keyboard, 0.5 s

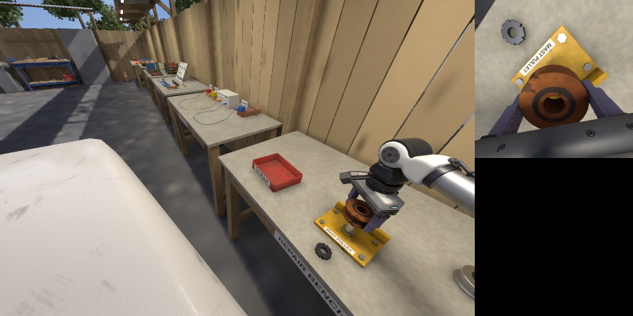R 371 422 290, 1 100 -1, 1 1 100, 84. Base. Camera 537, 0 59 81, 100 0 0

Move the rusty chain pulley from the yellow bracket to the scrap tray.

> a48 r9 w82 x10
